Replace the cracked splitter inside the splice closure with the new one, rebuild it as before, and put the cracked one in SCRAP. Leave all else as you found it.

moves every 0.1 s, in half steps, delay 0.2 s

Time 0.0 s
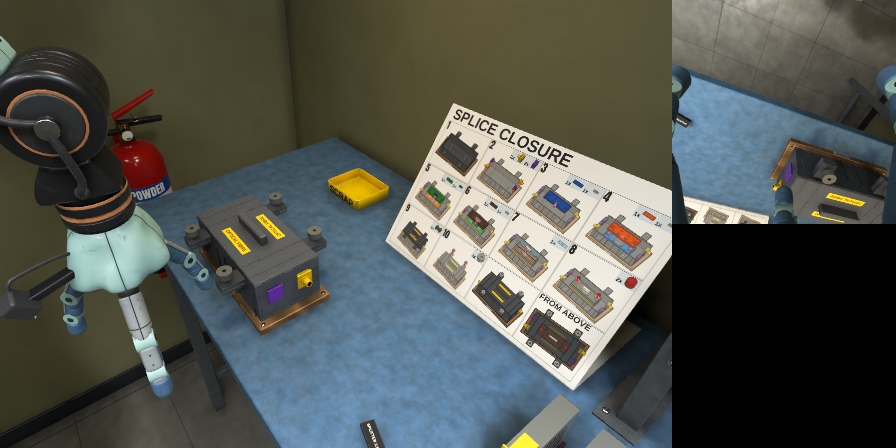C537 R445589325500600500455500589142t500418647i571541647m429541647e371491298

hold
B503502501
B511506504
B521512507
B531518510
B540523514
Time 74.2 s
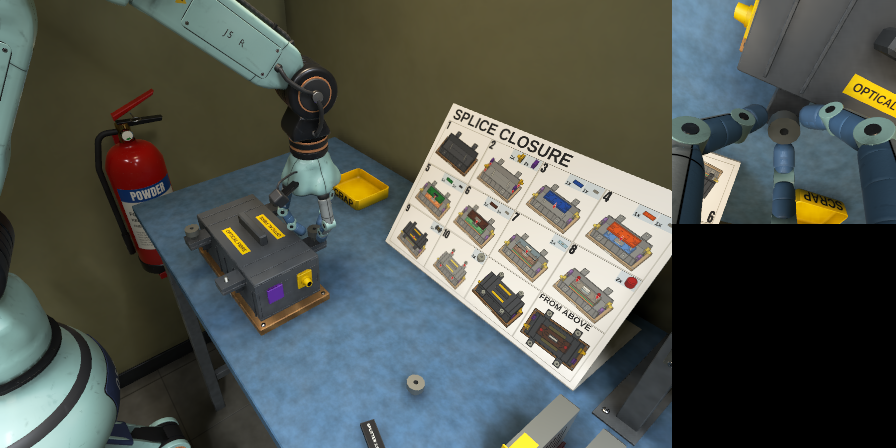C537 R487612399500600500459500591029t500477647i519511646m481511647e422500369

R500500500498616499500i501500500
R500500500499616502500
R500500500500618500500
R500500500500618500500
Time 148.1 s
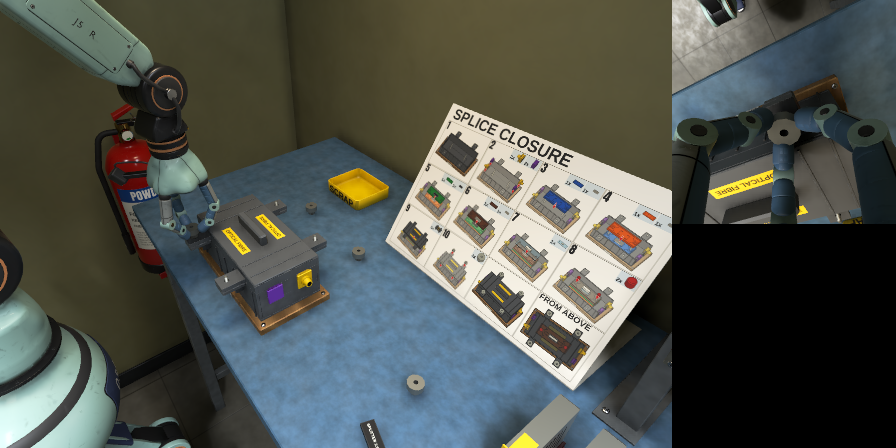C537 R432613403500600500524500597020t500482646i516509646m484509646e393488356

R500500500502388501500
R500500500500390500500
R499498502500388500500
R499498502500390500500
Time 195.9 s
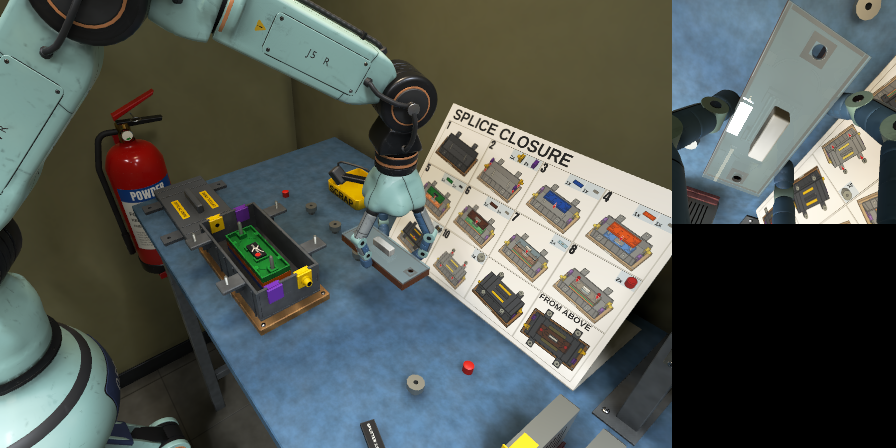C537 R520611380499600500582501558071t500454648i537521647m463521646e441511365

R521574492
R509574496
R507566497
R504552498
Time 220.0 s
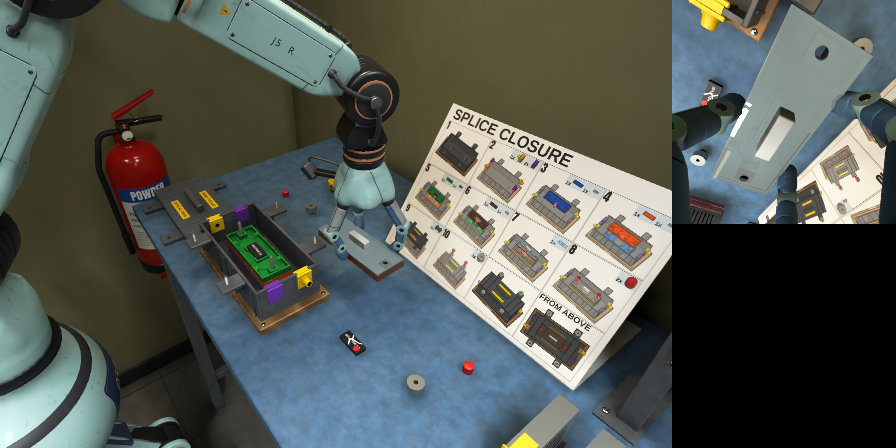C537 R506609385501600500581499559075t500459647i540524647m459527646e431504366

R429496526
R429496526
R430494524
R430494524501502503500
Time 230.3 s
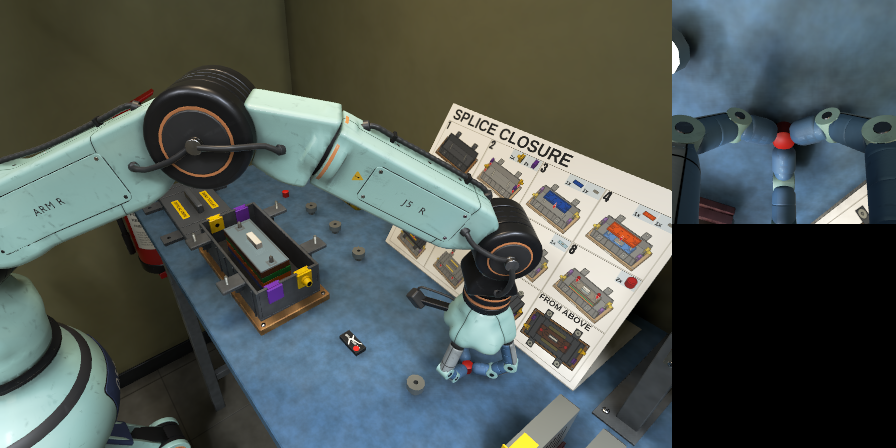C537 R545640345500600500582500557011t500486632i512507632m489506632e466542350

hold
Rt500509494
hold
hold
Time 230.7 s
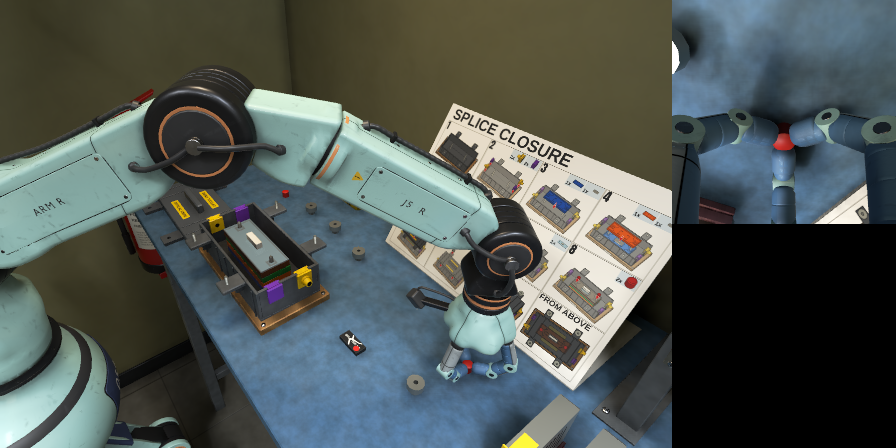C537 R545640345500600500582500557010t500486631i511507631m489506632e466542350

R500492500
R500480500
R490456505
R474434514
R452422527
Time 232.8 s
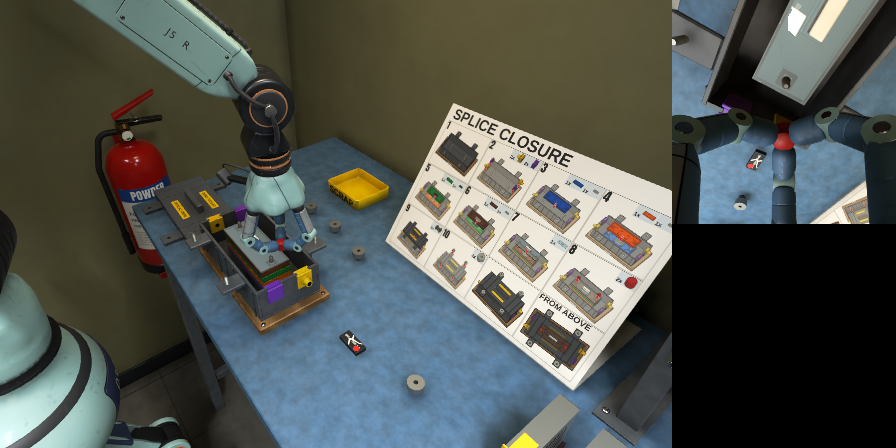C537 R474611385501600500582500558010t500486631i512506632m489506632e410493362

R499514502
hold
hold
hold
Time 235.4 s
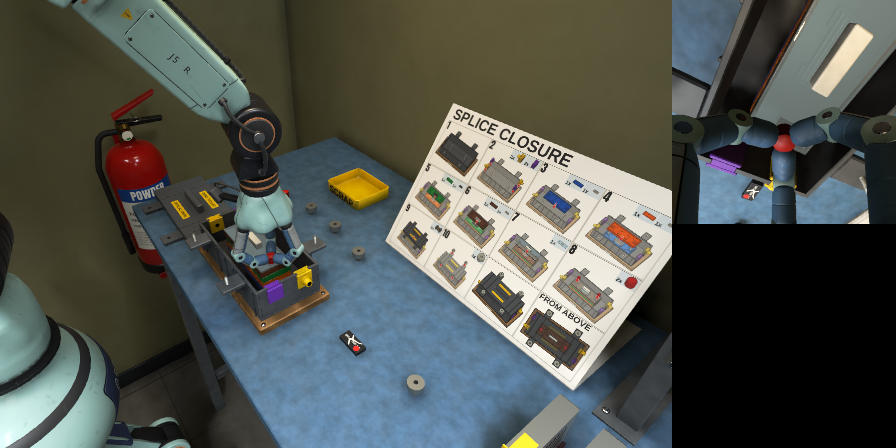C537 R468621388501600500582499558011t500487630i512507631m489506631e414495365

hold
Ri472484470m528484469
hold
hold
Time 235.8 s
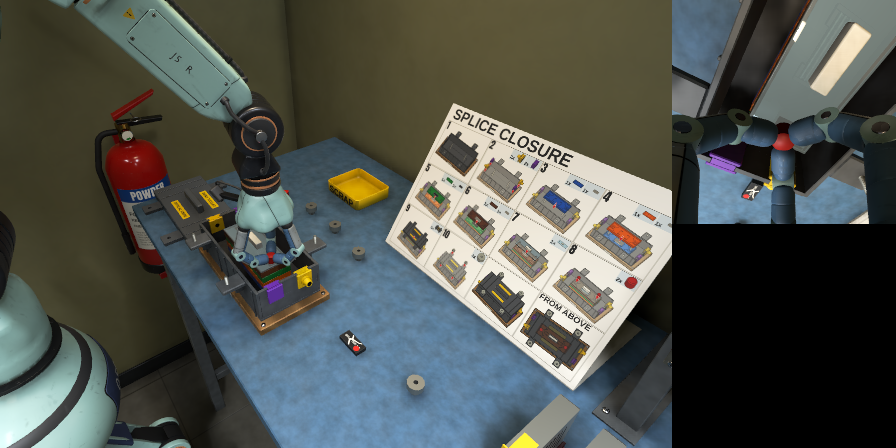C537 R469621388500600500582500558010t500486631i512506631m489506631e414495365

hold
R500502500t500512492i483491487m517491487
R500500500t500500499i499500500m501500500
Rt500498500i501501500m499501500
R500498500t500496500i503502500m497502500
R500482500t500493500i506503500m493504500
R500464500t500494501i506504500m493505500
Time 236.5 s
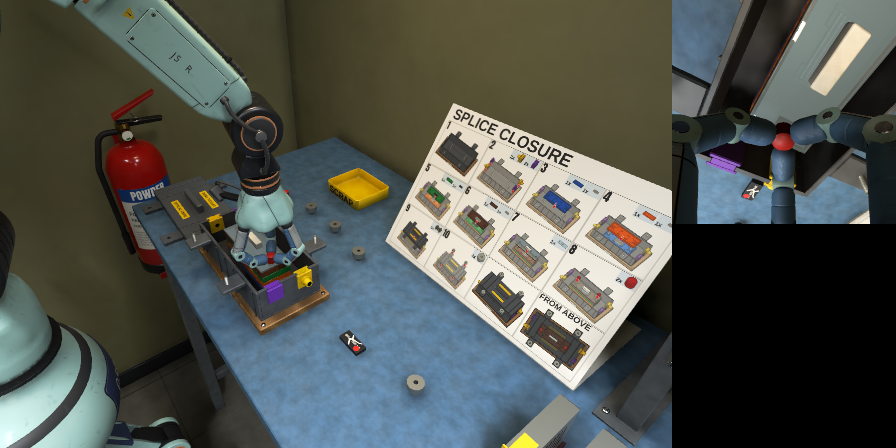C537 R469621388500600500582500558013t500485631i513507632m488506632e414495365

R498452499t500497501i504503501m495503501
R498454499m498501501
R500472500
hold
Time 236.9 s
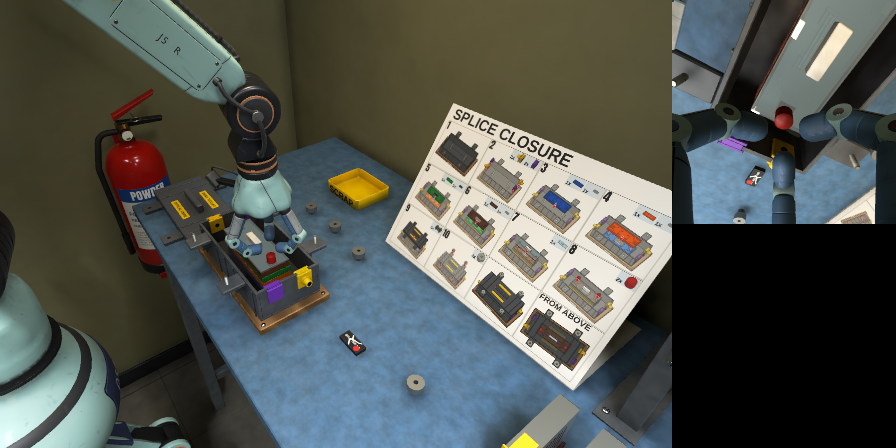C537 R468613388500600500582500558027t500478632i519511632m481511632e409493363

hold
hold
R499500523
R499500549
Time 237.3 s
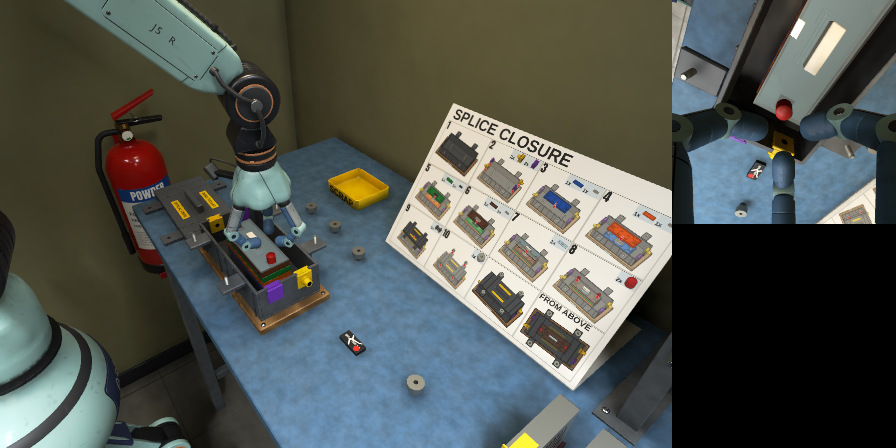C537 R468611388500600500582500558028t500478632i519511633m481511633e407492362

R497500579
R495500601
R495500613
R495502616
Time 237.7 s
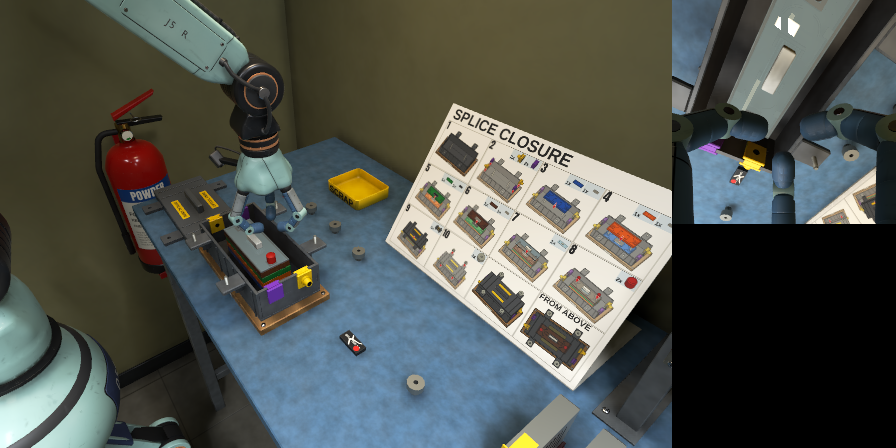C537 R468611401500600500582500557028t500478632i519511633m481511633e409493365

R494502617
R495500620
R496500618
R496500618
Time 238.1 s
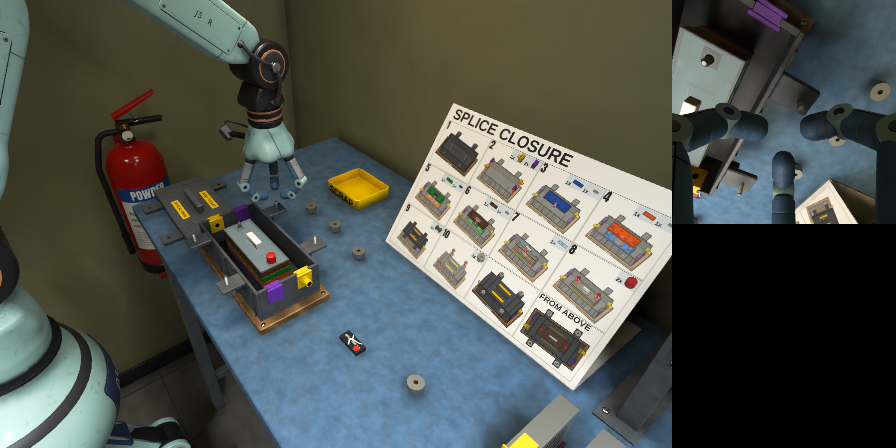C537 R467611427500600499582500558028t500478632i519511633m481511633e415498376

R496502618
R496510614
R496542595
R497572572
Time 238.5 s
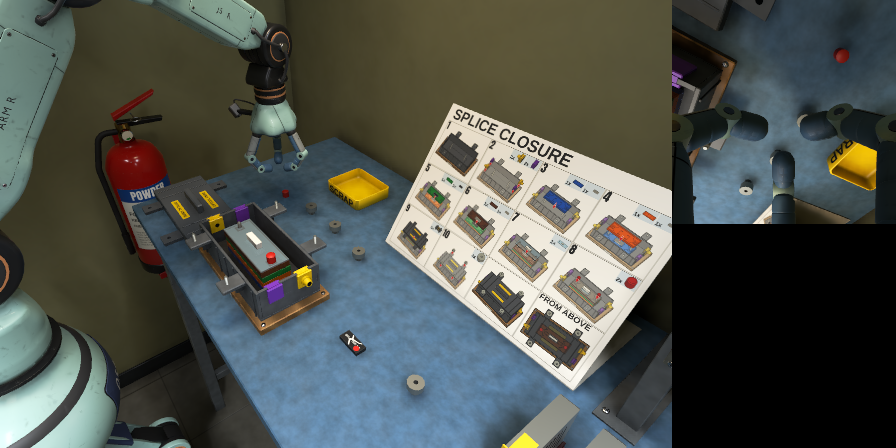C537 R467611453500600499582500557028t500478632i519511633m481511633e419507390

R499580547
R499574528
R498558518
R500538512
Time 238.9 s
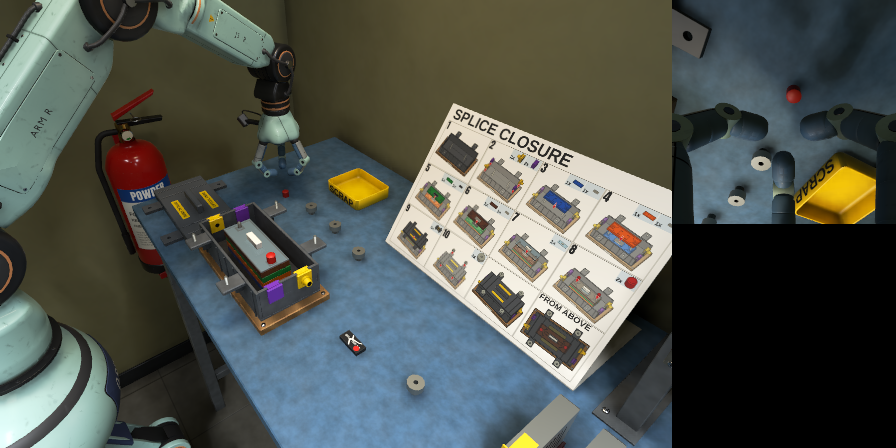C537 R466626467500600499582501557028t500478632i519511633m481511633e423520403

R501518506
hold
hold
hold
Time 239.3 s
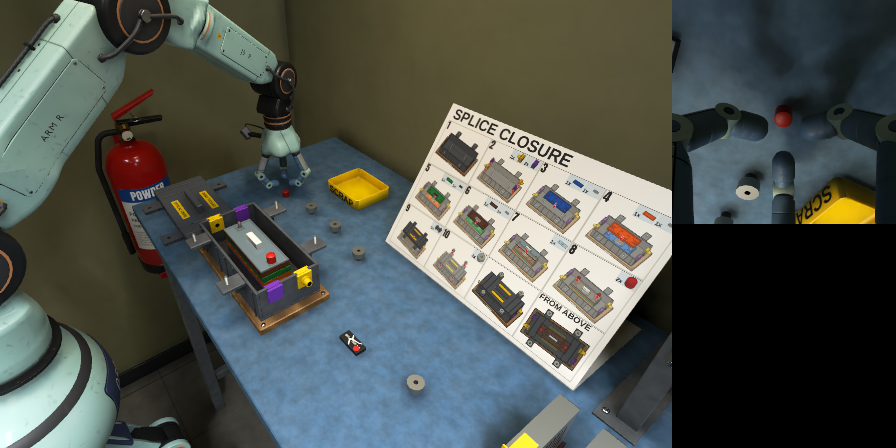C537 R466633469500600500582500558028t500478632i519511633m481511633e425525407

R500518500
R500536500
R501538498
R501530498
R500516500
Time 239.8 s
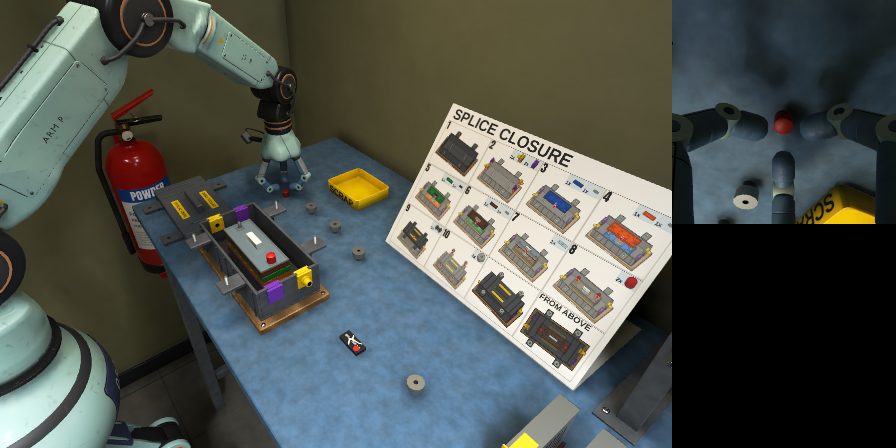C537 R466636469500600500582500557028t500478632i519511633m481511633e426527408

hold
hold
hold
Rt500505500i496497500m505498500
hold
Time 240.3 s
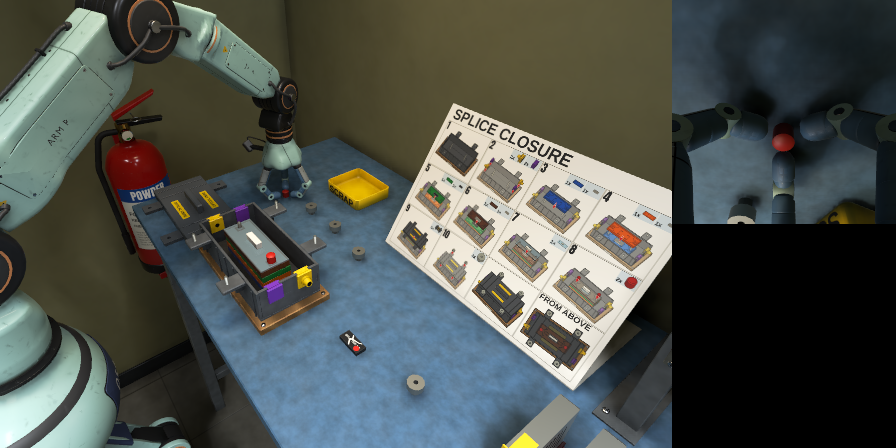C537 R466641469500600500582500557028t500478632i519511633m481511633e427529409

Rt500505501i496497500m505498500
Rt500503501i495498500m505497500
Rt500503500i495498500m504497500
Rt500504500i495498500m505497500
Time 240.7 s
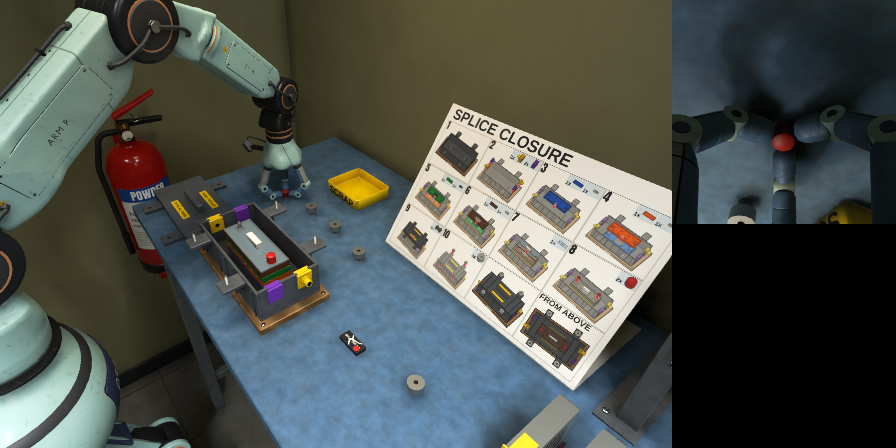C537 R466641469500600500582500558017t500484633i515508633m486509633e427529409

Rt500502498i497498498m503498497
Rt500506495i492495493m509495492
Rt500510492i486492488m514492487
Rt500511493i485492488m515491488
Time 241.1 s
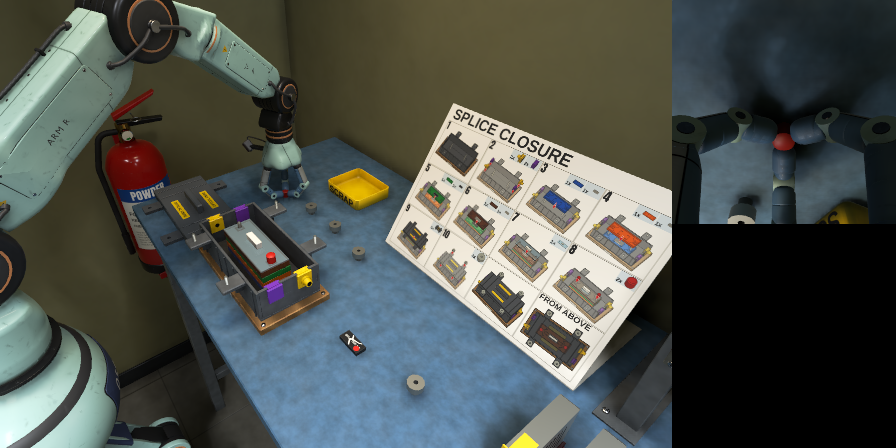C537 R466640469500600500582500557012t500485633i512507633m488507633e427529409

Ri486492489
hold
hold
R500492500
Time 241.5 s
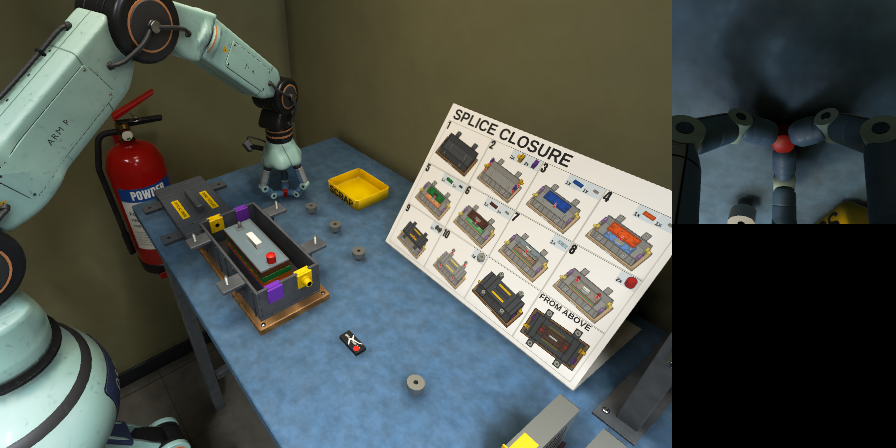C537 R466641469500600500582500557010t500486632i511506632m489507632e427529409

R498480499
R497452493
R497426486
R494404475
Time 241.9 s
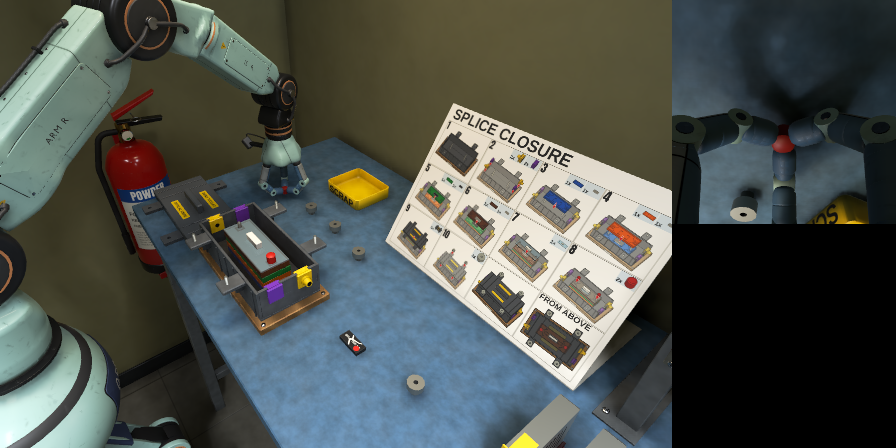C537 R466638469500600500582500558010t500486632i511506632m489507632e426527409

R490398460
R482418432
R475452406
R471474389
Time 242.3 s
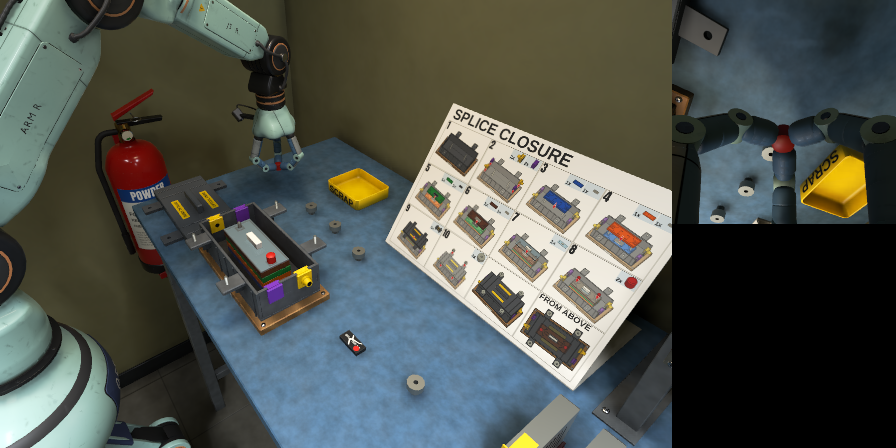C537 R464617462500600501582499558010t500486632i511506632m489507632e421515400

R470490386
R468496383
R468498383
R472500395
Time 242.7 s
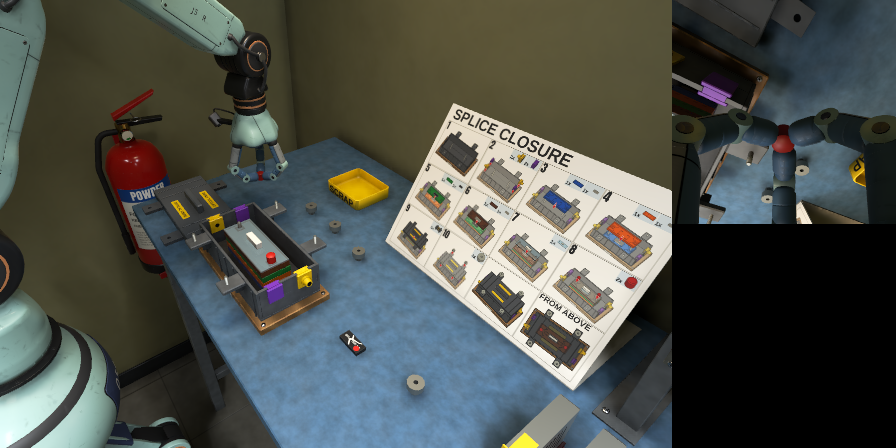C537 R457612438500600501582499558010t500486632i511506632m489507632e414501383

R476506407
R483520437
R492528469
R498524489
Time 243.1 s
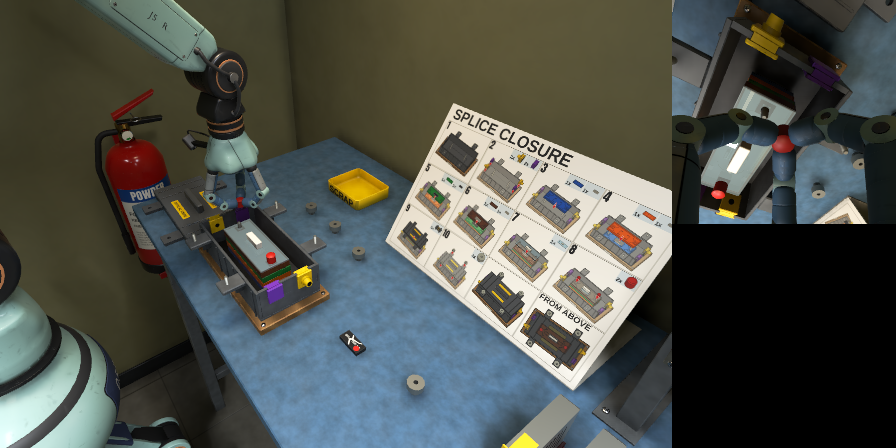C537 R451613416500600501582499558010t500486632i511506632m489507632e406493369

R499512497
R500504500
hold
hold
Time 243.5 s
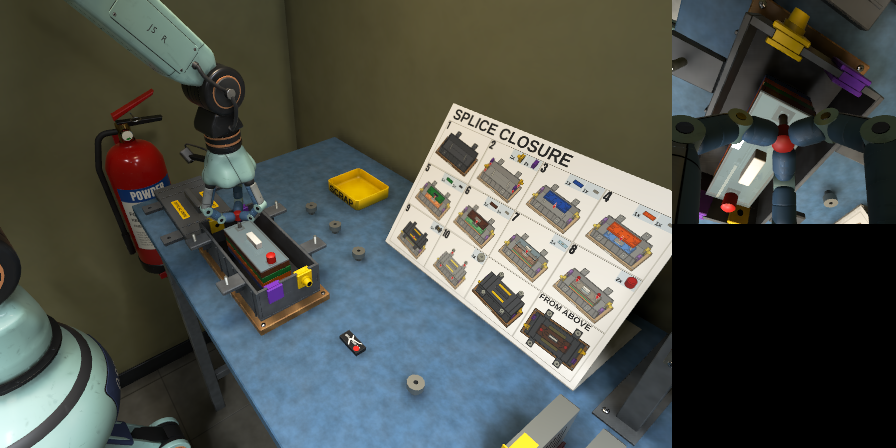C537 R451617413500600500582500558010t500486632i511506632m489507632e406493369

R499502502
R499506502
R500510500
R500512500
R500512500
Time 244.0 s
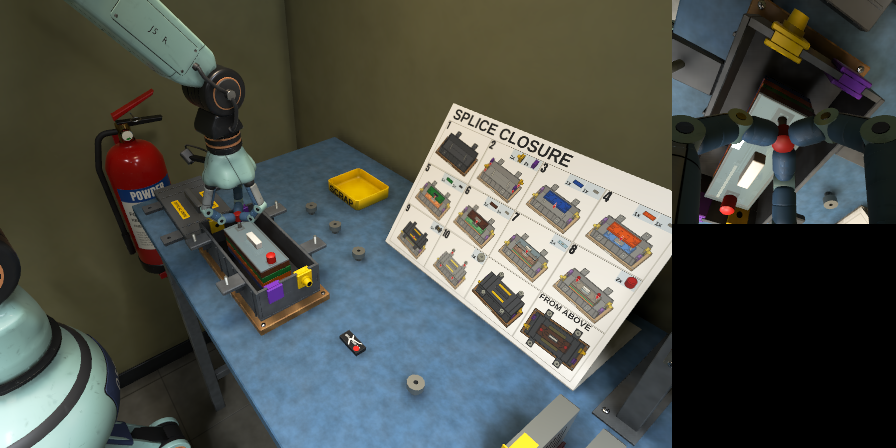C537 R450617414500600500582500558010t500486632i511506632m489507632e407494370

R500512500
R500510500
R500510500
R502508501
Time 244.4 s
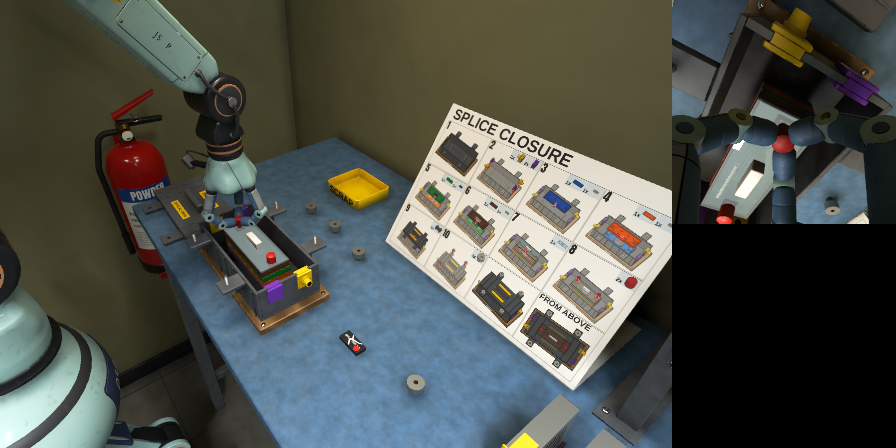C537 R450620414500600500582500558010t500486632i511506632m489507632e408494371

hold
R500500500
hold
hold
hold
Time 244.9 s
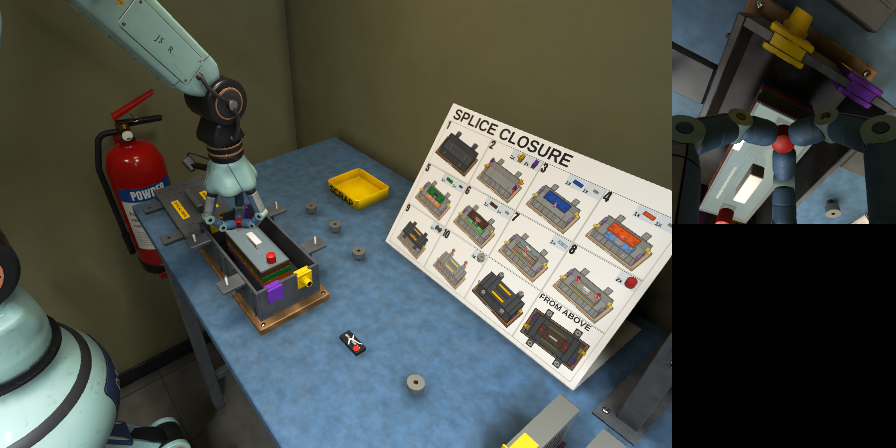C537 R451621414500600500582500558010t500486632i511506632m489507632e409495372

hold
Rt500513491i483490485m517490485
Rt500520484i475486474m525485474
Rt500522481i473485469m527484469
R500506500m528484469
R500510500i472484469
R500514500m528483469
R500518500
R500522500
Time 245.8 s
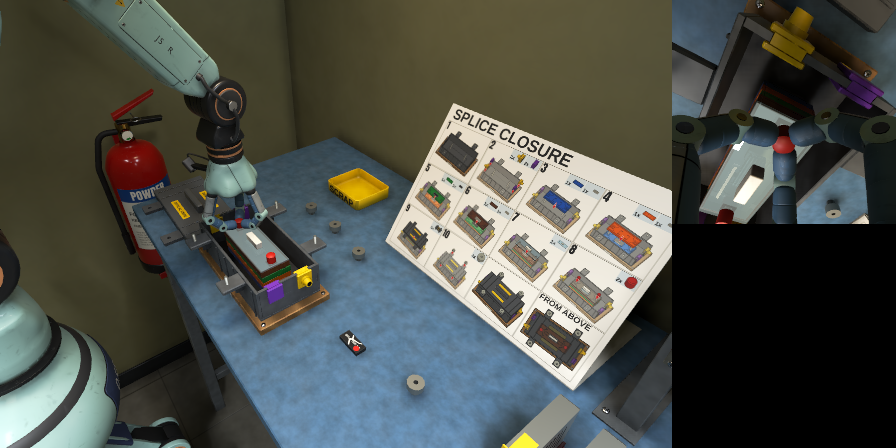C537 R450622414500600500582500558010t500487631i511506631m489507631e409495372

R500526500
R500530500
R502500501
Rt500522483i472484471m528483471
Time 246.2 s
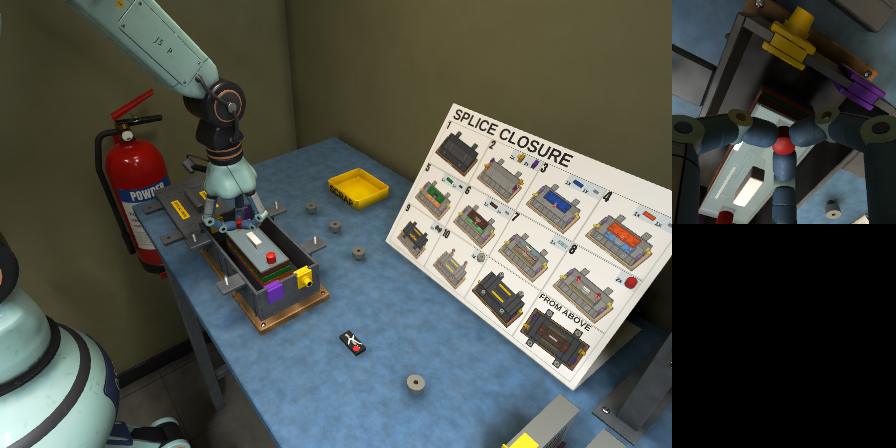C537 R450622413501600501582499558011t500487630i512506630m489507631e409495372

hold
Rt500522481i472485469m528484469
hold
hold
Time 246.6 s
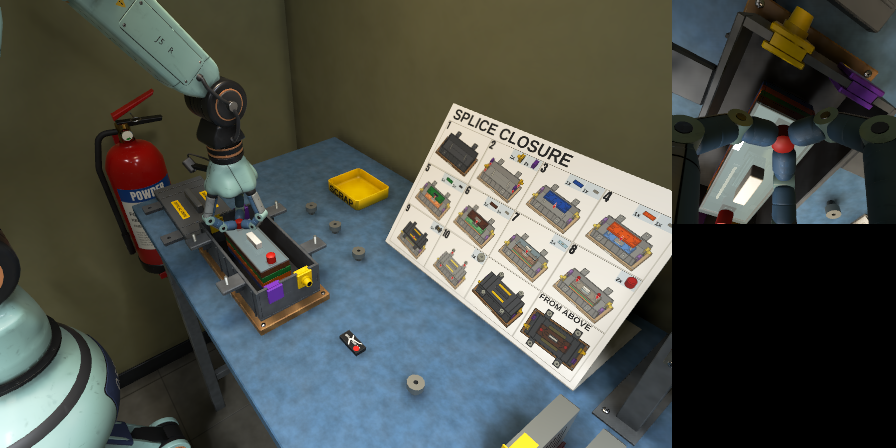C537 R451622414500600500582500558010t500486631i511506631m489507632e409495372

R500502500t500517488i478488480m522487480
R500500500t500505497i492496495m508496495
Rt500499500i501500500m499500500
R500498500t500496500i503502500m497502500
R500480500t500495500i505503500m495503500
R500462500t500493500i507504500m493504500
R500452500t500495501i505503501
R500454500t500498501m497501501
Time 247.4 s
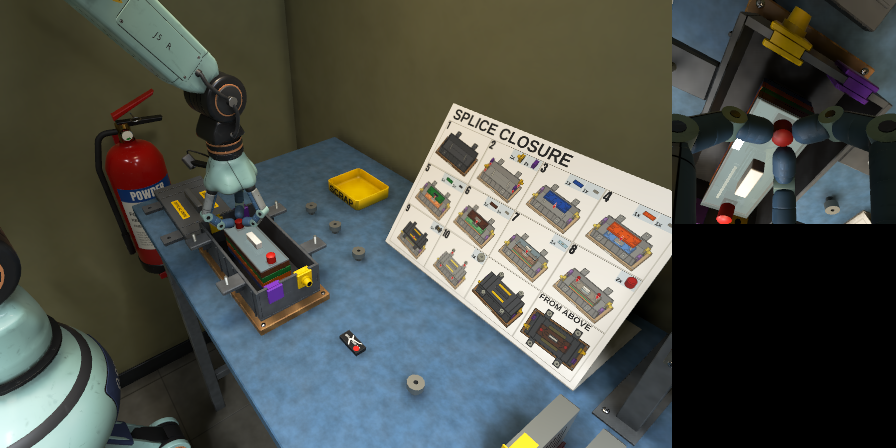C537 R451619414500600500582500558019t500482632i515508632m485509632e408494371

R500472500
R499490502i500501500
hold
hold
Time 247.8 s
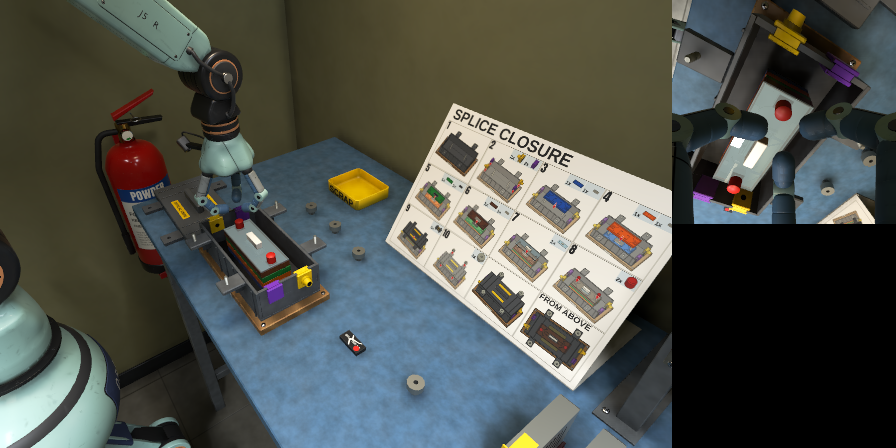C537 R451611414500600500582500558027t500478633i519510632m481511633e404492367

hold
Rt500493506i506503506m494504506
Rt500476514i522513515m478513514
Rt500457515i537521516m463522515
Rt500451507i543525507m458525507
Rt500464499i531518499m469518499
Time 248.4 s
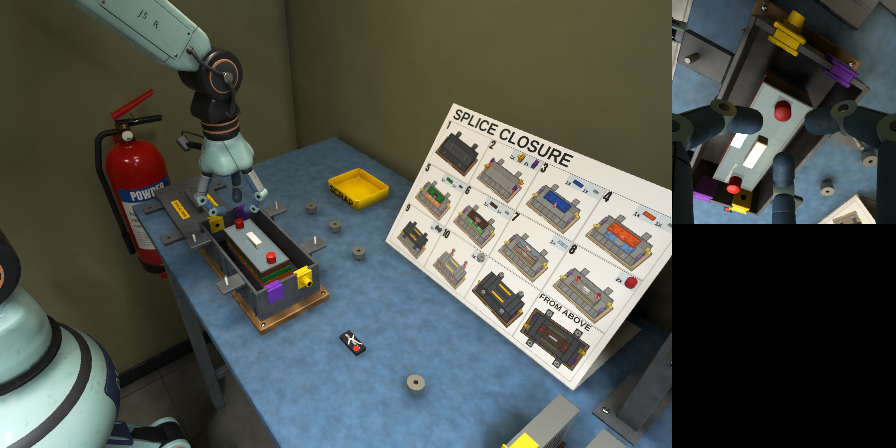C537 R450611414500600500582500558046t500469640i526515640m473515640e404492367

hold
hold
hold
hold
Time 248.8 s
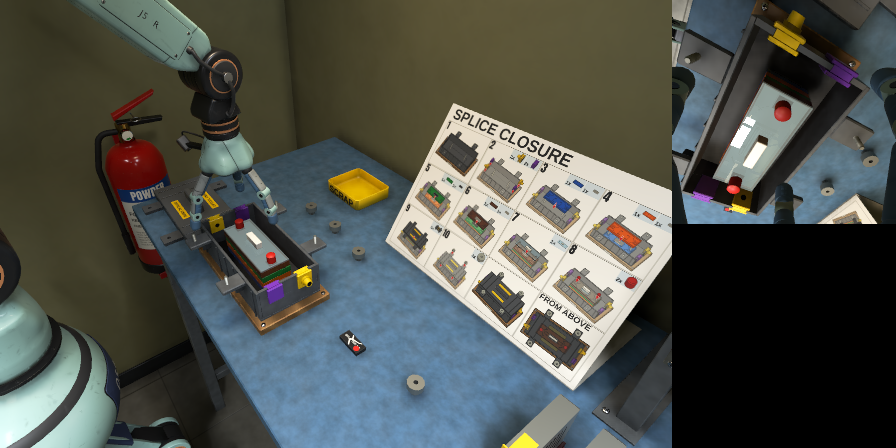C537 R450611414500600500582500558141t500421647i567539648m433539648e404492367

R486500515t500509501i493496500m507496500
R470500533t500514500i490494500m511494500
R457500549t500512500i490494500m510494500
R453500555t500508500i491495500m510494500
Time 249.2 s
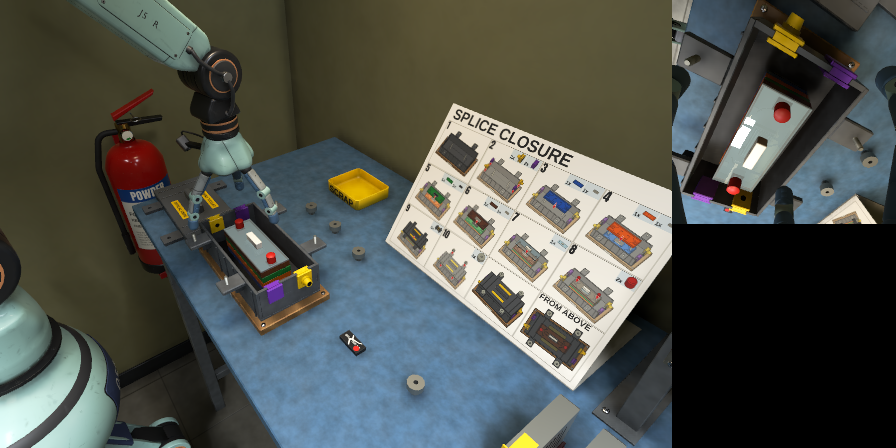C537 R449611415500600500582500557142t500420647i568539647m431540647e403492367

R450500556t500505500i491495500m510494500
R450500556t500504500i491495500m510494500
R450500556t500505500i491495500m510494500
R449500558t500507500i491495500m510494500
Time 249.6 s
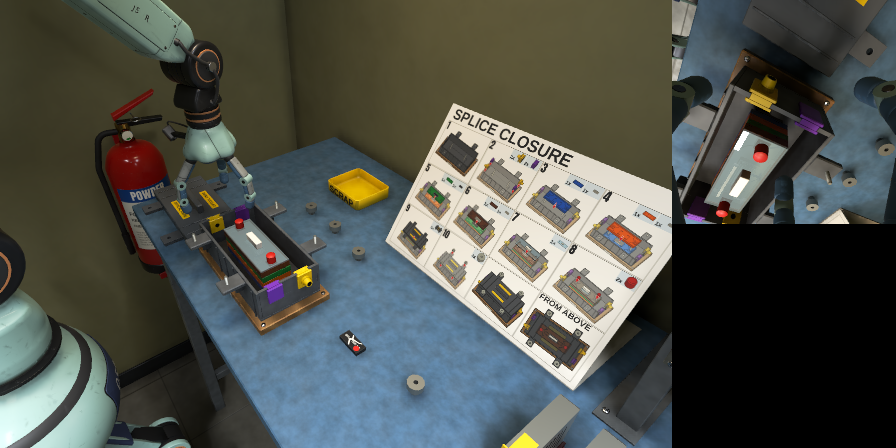C537 R439611427500600500582500557112t500434647i555532647m446532647e402493371

R450500556t500509500i490494500m510494500
R451506554t500509500i490494500m510494500
R451518554502502501500t500509500i491495500m504498500
R453530551t500508500i496497500m504498500
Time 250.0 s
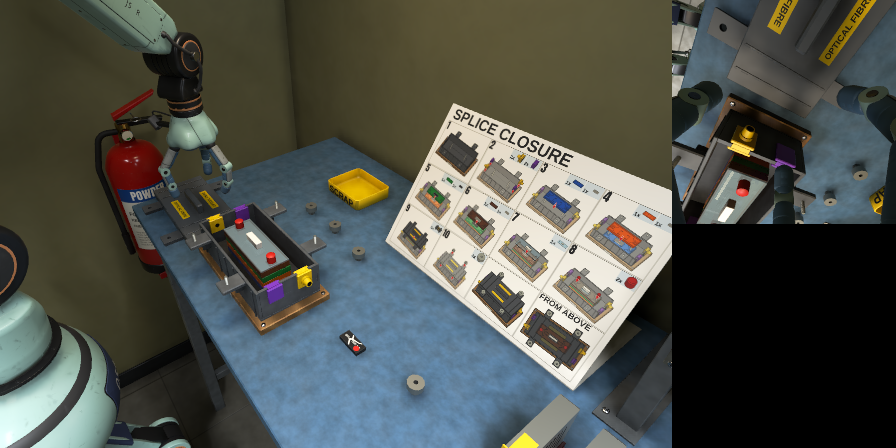C537 R428611439500600500582500557089t500442647i544526647m458524647e402494377

R460540544t500509500i497498500
R466544538t500504500i493496499m507496499
R475538529t500516497i477487493m523487493
R484526518t500506499i495497499m505497499
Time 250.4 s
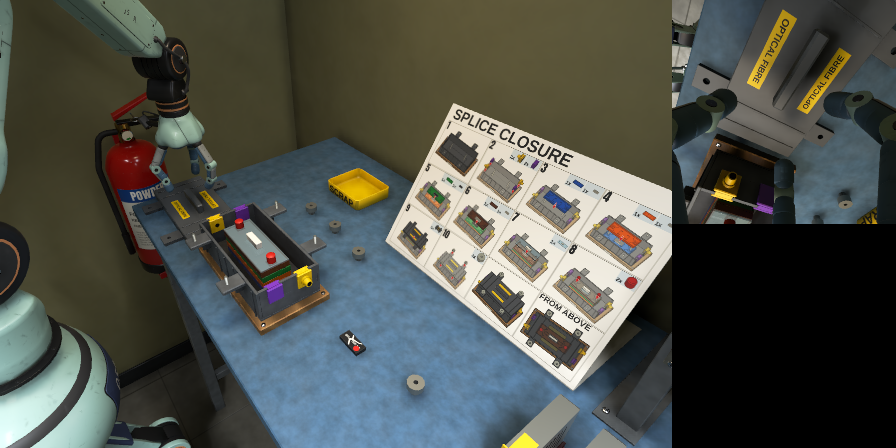C537 R419617450500600500582500557071t500453647i537521647m464521647e401498386

R492512509t500501500i507504501m493504501
R498504503500500500500t500495501m487507503
hold
hold
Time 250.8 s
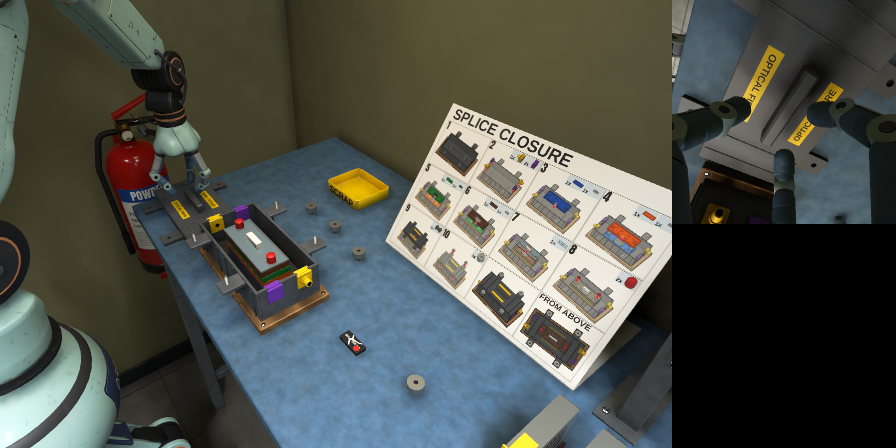C537 R414623455500600500582500557052t500462646i528516645m472516645e401501392

R501520498
R501538498
R500540500
R500532500
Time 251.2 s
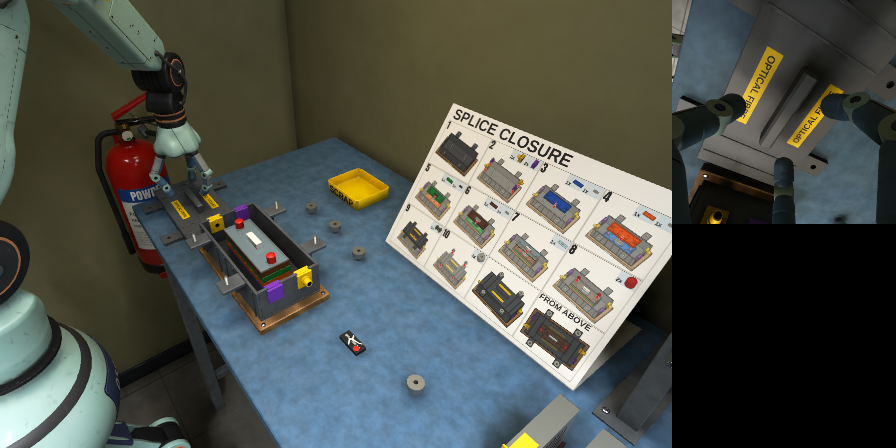C537 R414625455500600500582500557065t500459646i535520646m465520646e401502393

R500518500
hold
hold
hold
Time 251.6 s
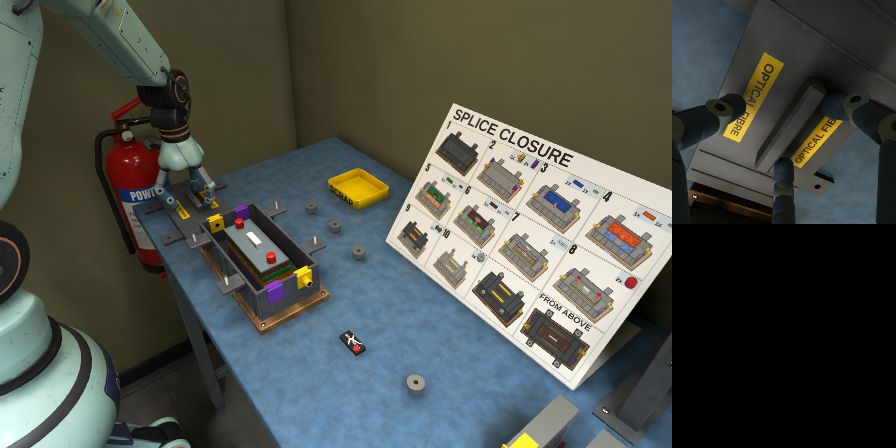C537 R415632455500600500582500557065t500459646i535520646m465520646e403505397

Rt500511502i491495501m509495501
Rt500510502m509495500
Rt500514500i491495500m509495500
Rt500516498
Rt500516497i494496498m506496499
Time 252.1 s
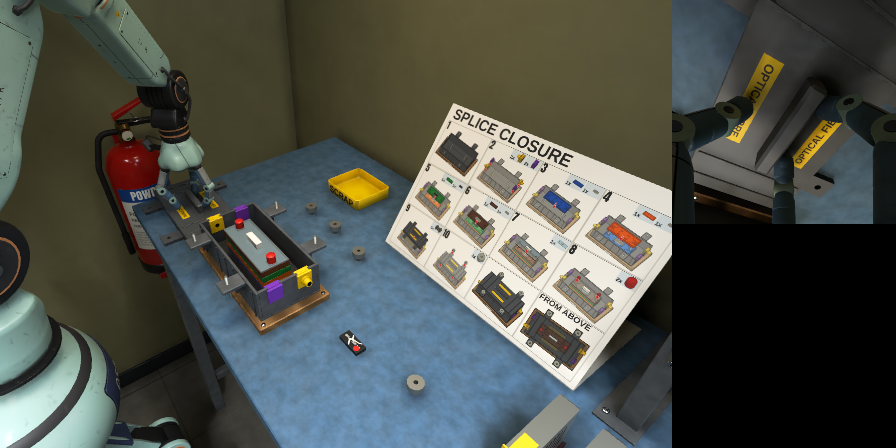C537 R415632455500600500582500557051t500467648i529517647m470517647e403505397

Rt500516496i493496498m507496499
Rt500516495i494496498m505497499
Rt500515495i497497499m502498499
R500500500t500514496i500498500m499499500
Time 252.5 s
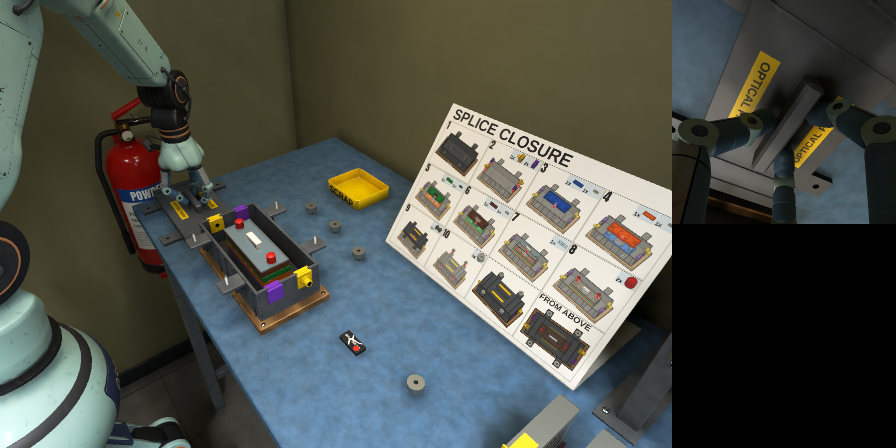C537 R415632455500600500582500557029t500486645i523513646m477514647e403505397

Rt500514495i503497500m497497499
Rt500516493i505495500m495495499
Ri507492500m494492499
R500498500i507491500m494490499
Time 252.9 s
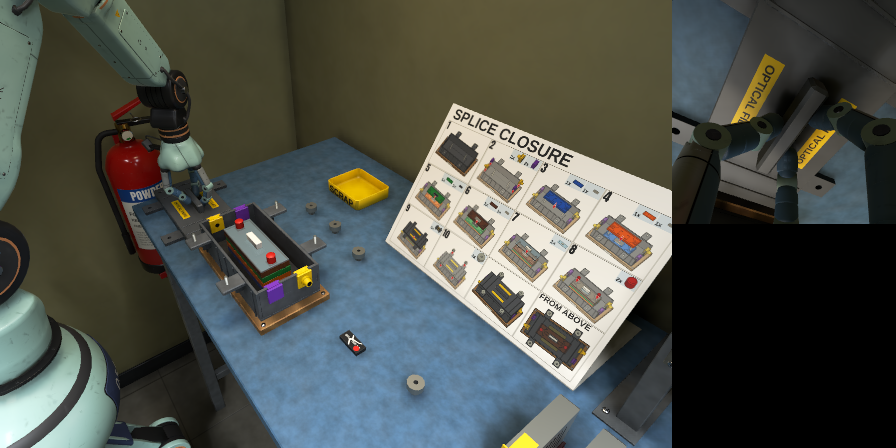C537 R414632455500600500582500557027t500492646i522517646m477517647e403505397

R500486500
R500470500
R502444497
R503420495
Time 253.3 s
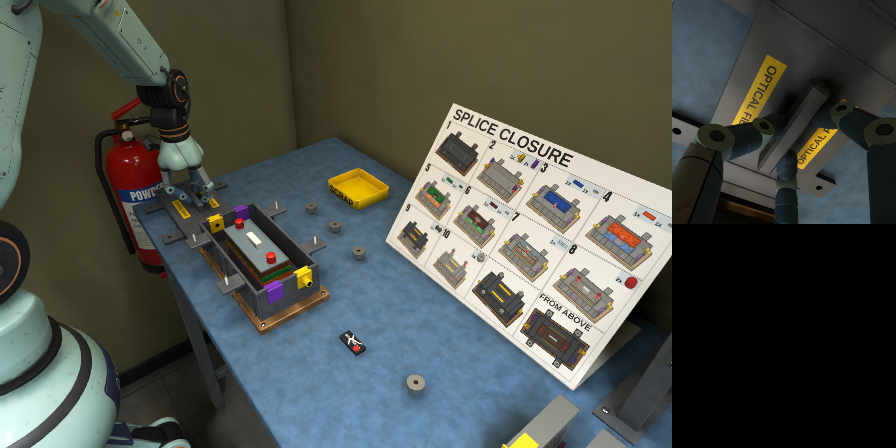C537 R414631455500600500582500557029t500493646i524517647m475517646e402504397

R507404493
R512402489
R521408475
R533424459
